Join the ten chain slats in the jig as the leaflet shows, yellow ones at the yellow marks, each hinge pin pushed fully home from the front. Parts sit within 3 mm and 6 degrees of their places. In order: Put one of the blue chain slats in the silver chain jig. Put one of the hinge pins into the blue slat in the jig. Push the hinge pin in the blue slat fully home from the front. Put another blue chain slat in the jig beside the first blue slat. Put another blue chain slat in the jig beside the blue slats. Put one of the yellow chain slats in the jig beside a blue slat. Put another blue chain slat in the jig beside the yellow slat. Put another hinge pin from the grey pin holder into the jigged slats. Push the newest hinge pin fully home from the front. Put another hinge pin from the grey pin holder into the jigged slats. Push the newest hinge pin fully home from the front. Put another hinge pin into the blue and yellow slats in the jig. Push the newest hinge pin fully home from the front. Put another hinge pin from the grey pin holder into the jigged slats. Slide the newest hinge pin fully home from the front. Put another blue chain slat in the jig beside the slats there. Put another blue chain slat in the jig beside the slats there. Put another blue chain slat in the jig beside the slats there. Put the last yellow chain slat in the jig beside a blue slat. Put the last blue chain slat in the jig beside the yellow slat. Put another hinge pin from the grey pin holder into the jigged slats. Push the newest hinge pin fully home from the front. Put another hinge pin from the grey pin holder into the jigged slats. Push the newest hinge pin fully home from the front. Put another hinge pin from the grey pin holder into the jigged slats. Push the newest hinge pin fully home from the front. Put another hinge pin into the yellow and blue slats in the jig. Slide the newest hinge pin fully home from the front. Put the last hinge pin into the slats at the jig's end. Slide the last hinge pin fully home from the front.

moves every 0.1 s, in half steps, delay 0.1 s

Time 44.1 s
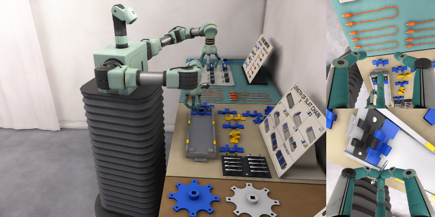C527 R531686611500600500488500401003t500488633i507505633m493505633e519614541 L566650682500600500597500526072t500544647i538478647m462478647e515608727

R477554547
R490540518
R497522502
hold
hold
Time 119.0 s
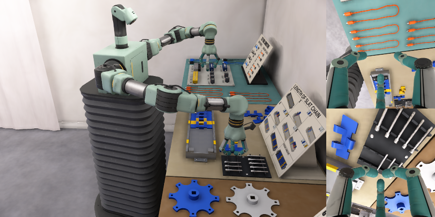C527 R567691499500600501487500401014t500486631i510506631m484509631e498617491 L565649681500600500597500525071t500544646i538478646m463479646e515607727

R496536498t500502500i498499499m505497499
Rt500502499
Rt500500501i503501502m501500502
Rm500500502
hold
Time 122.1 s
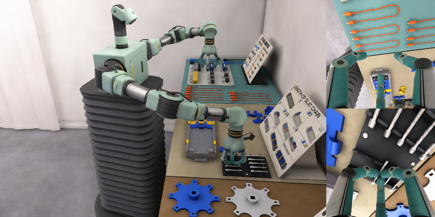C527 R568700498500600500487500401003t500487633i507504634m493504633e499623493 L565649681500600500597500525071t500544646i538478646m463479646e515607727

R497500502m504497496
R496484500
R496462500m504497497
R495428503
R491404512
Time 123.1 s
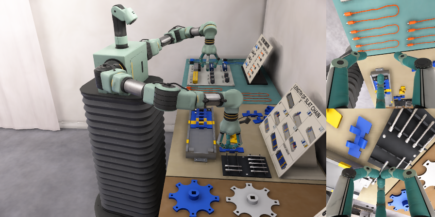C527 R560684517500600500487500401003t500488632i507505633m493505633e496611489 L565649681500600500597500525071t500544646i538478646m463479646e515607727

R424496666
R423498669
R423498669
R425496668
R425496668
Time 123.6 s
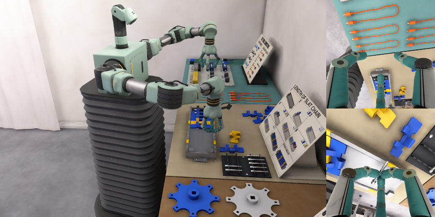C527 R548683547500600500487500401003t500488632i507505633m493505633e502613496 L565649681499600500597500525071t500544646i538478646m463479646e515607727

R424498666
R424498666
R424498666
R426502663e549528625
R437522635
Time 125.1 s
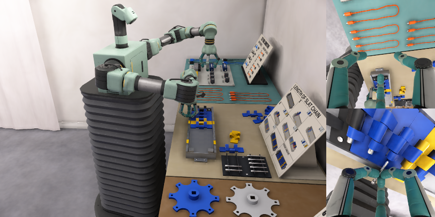C527 R527693597500600500488500401003t500488632i507505633m493505633e516624528 L565649681500600500597500525071t500544646i538478646m463479646e515607727

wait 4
R499498498
R502498499
R505498497500502500500
R506498499
R505498497
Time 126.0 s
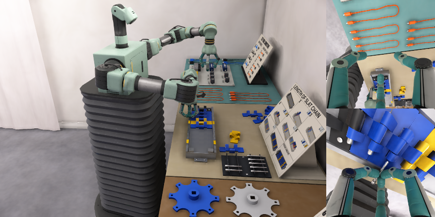C527 R528693597500600500487500401003t500488632i507505633m493505633e516624528 L565649681500600500597500525071t500544646i538478646m463479646e515607727

R503496498
R503496498
R503496498
R506498499
R508498498
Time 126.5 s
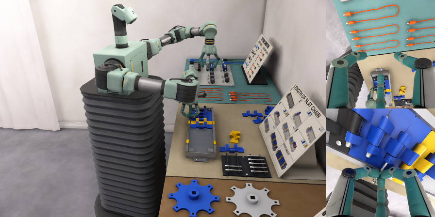C527 R529693596500600500487500401003t500488632i507505633m493505633e516624528 L565649681500600500597500525071t500544646i538478646m463479646e515607727

R511498498
R511498498
R511498498
R511498498
R511498498
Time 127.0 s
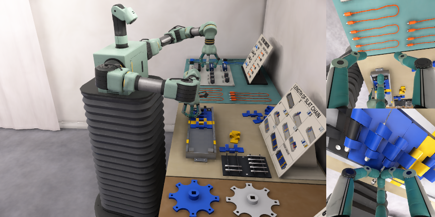C527 R531693596500600500487500401003t500488632i507505633m493505633e516623528 L565649681500600500597500525071t500544646i538478646m463479646e515607727

R511498498
R508498498
R505496497
hold
hold
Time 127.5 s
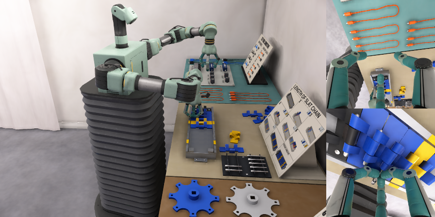C527 R534693596500600500487500401003t500488632i506505633m493505633e516623529 L565649681500600500597500525071t500544646i538478646m463479646e515607727

hold
R497498499m502497498
R493500500t500500499i501499498m499499498
R490500499t500495500i507503499m493503500
R488500500t500491501i511505500m489505500
R488496500t500491501i511505501m490505501
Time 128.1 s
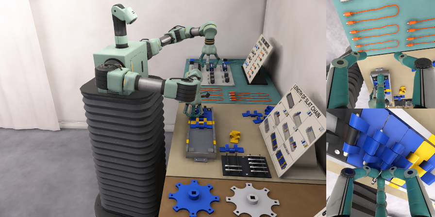C527 R533693596500600500487500401013t500484633i512507632m488507632e516623529 L565649681499600500597500525071t500544646i538478646m463479646e515607727

R488494500t500495500
R490488499
R493484500i503501500
R494486499i501501500
hold
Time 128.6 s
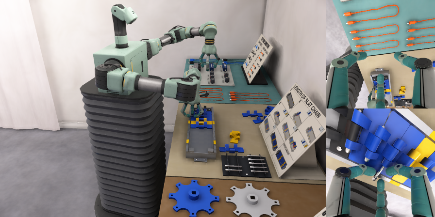C527 R532692596500600500487500401027t500479633i519511633m482511633e517622528 L565649681500600500597500525071t500544646i538478646m463479646e515607727

Ri499500500
hold
hold
R497488502502504492500t500492500i507504500m493504500
R496480505503508486500t500487504i515508507m485508507
R495474508505514478500t500485509i516509511m484509511
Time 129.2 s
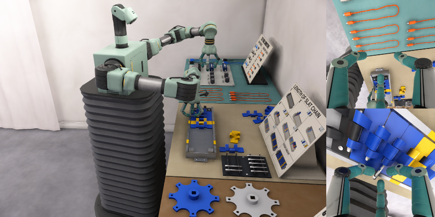C527 R532691597503600500485501401039t500472634i524514634m476514634e517622528 L565649681499600500597500525071t500544646i538478646m463479646e515607727

R494474509508516474500t500488509m488507509
R492476510510520470500i505503504
R491478512511520468500t500496503
R491482512510520470500t500499501
R493484511509518473500
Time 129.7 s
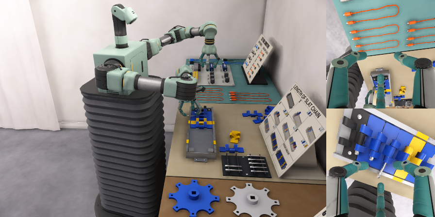C527 R531686599522597504474510404065t500460644i535520643m465521643e516620527 L565649681500600500597500525071t500544646i538478646m463479646e515607727

R495490508507512481500t500499500
Rt500499500
R497500499
R496506498
R496512498
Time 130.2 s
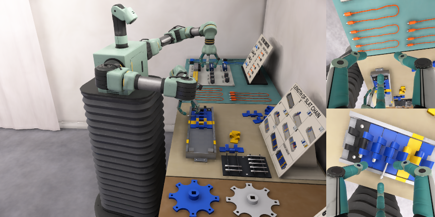C527 R531686600530595506470515406066t500459643i535520643m465521643e516621527 L565649681499600500597500525071t500544646i538478646m463479646e515607727

R497514499
R506512499
R513506499
R521500496
R523498495
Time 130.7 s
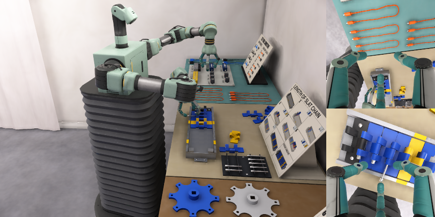C527 R533688600530595506470515406066t500459643i535520643m464521643e516622527 L565649681500600500597500525071t500544646i538478646m463479646e515607727

R526496496e499506498
R524496497e499508498
R526498496
R523498495
R525498494
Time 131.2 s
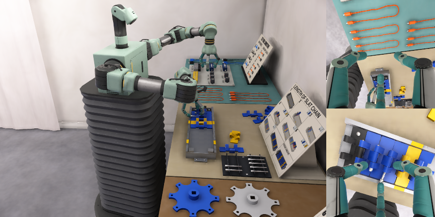C527 R538688599530595506470515406066t500459643i535520643m464521643e516623526 L565649681500600500597500525071t500544646i538478646m463479646e515607727

R523500495
R526500496
R524498497
R517498497
hold
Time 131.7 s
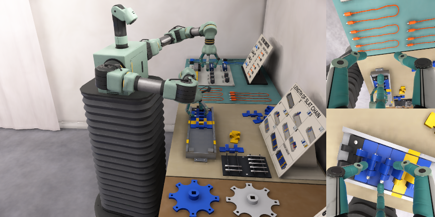C527 R543688599530595506470515406067t500459643i535520643m463521643e516623526 L565649681500600500597500525071t500544646i538478646m463479646e515607727

hold
Rm503499500
hold
Rm504498499
R493490500t500505495i493496490m503499500
R481476500t500511491i490494490
R477462500497502511500t500512490i490495491
R481454500491502536500i491495497
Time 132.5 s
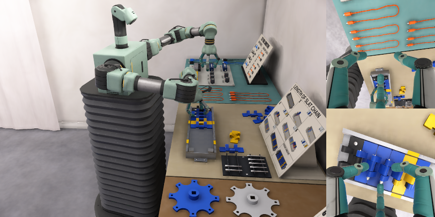C527 R543687599530595506470515406055t500467637i527516634m463521644e516621526 L565650681499600500597500525071t500544646i538478646m463479646e515607727

R496458479489500551500i491495499
R513468441489496551500i489494500
R526482393494494539500t500502500i491495500
R535492354496492521500t500503500i495497500
R539496330499490510500t500504500i497498499e459488384
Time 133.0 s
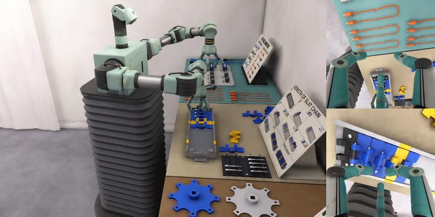C527 R543681589502600500469501405040t500473632i514508633m464520644e515614521 L565650681499600500597500525071t500544646i538478646m463479646e515607727

R541498322501490502500t500504500e452492384
R543496321500490500500t500507500i499499500e450490392
R541496322500490500500t500505500e448490403
R543496321500490500500t500500499i497498498m505497499
R541498322500490500500t500499500i499500500m503499496
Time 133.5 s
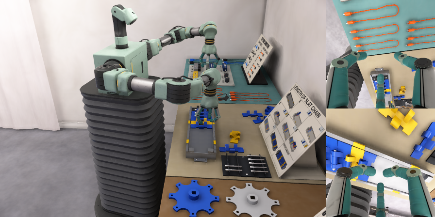C527 R552681554500600500475500403034t500481632i512507633m465520644e505612499 L565649681500600500597500525071t500544646i538478646m463479646e515607727

R542498319499490498500t500502500m509495489
R542498319499490498500t500502501i501501501m508495490
R542498319499490498500t500503500m508495493
R543498321500490500500t500503500m508495498
R541504327500490500500m511494500
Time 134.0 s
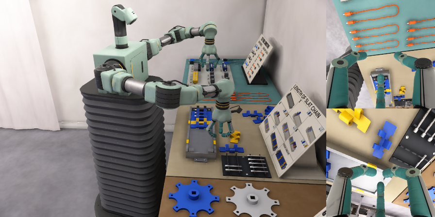C527 R560681519500600501482501402024t500482633i512507633m476514633e496610488 L565649681500600500597500525071t500544646i538478646m463479646e515607727

R537518339499490498500t500503500m510494500
R529542372t500500499i498499499m501499499
R517568417t500503498i496497497m501499497
R505576459t500499500i500499500m501499500
R499568484t500501500i498499499m505497499
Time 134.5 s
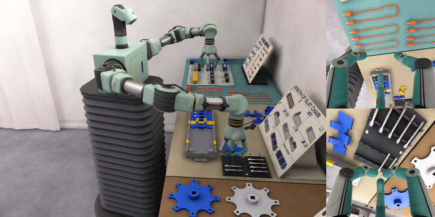C527 R567688493500600501487501401013t500486631i510506631m484509631e497616489 L565649681500600500597500525071t500544646i538478646m463479646e515607727

R498546497t500501500i498499499m506497499
R497524499t500502499
Rt500500501i502501501m499501501
R497502499500500500500t500500501i504502502m499501502
hold
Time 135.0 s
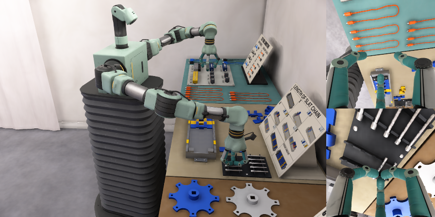C527 R567696492500600500487500401009t500486632i509505631m489507631e497620490 L565649681500600500597500525071t500544646i538478646m463479646e515607727

R496498500
hold
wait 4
R497500499
R496504498
R496510500
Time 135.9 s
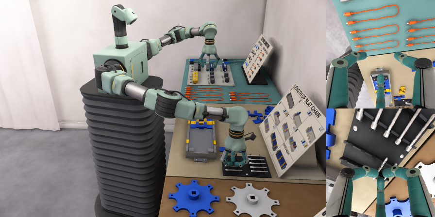C527 R567696492500600500487500401012t500486632i512507632m488507633e498620490 L565649681500600500597500525071t500544646i538478646m463479646e515607727

R496512500
R496512500
R497512499
R497512499
R496512500
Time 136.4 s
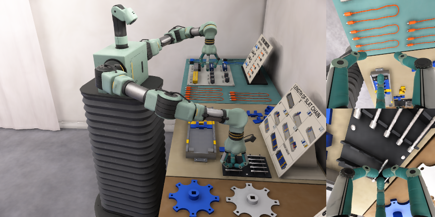C527 R567699492500600500487500401012t500486632i512507632m488507633e498622491 L565649681500600500597500525071t500544646i538478646m463479646e515607727

R496510500
hold
hold
Rm499500501
hold
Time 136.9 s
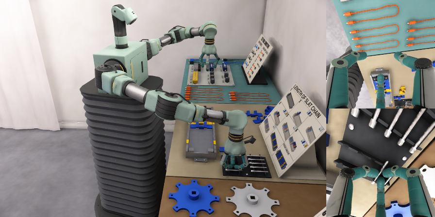C527 R567700492500600500487500401011t500486632i512507632m489507632e498623491 L565649681500600500597500525071t500544646i538478646m463479646e515607727

hold
Rt500505500i496498500m503498501
hold
Rt500505500i496498500m503498501
R496502498t500499500i496497500m503497501
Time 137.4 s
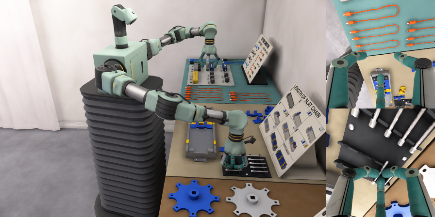C527 R567700492500600500487500401006t500489633i509506633m491506632e498623491 L565649681500600500597500525071t500544646i538478646m463479646e515607727

Ri495496500m504496500
Ri495496499m504496500
Rt500502499i498498498m501498498
Rt500505498i496498496m503497496
R496492500i496498495m504497495
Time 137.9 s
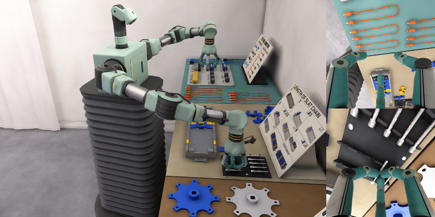C527 R567700492500600500487500401003t500487633i507504634m493504633e498623491 L565649681500600500597500525071t500544646i538478646m463479646e515607727

R496476500t500505498i496497496m504497496
R496446500
R495414503
R483404529
R465416569
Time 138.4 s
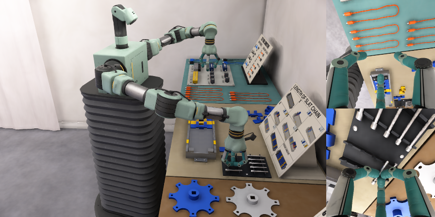C527 R567692492500600500487500401003t500489632i507505633m493506633e497616489 L565649681499600500597500525071t500544646i538478646m463479646e515607727

R445444613
R432470642e488486484
R427486657
R423494662
R424496664
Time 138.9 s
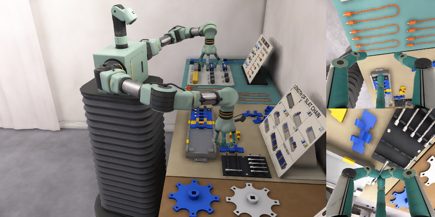C527 R557683516501600500487500401003t500489633i507505633m493506633e494612486 L565649681499600500597500525071t500544646i538478646m463479646e515607727

R423498665
R422498663
R423498665
R422498663
R424498664
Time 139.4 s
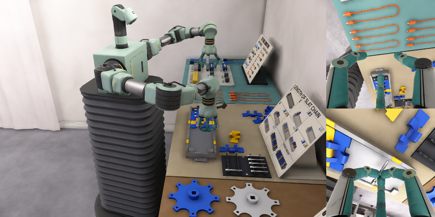C527 R543683548501600500487500401003t500489633i507505633m493506633e501613494 L565649681499600500597500525071t500544646i538478646m463479646e515607727

R424498664
R424496664500498500500e561522611
R430510646e552534607
R444536614
R462552572
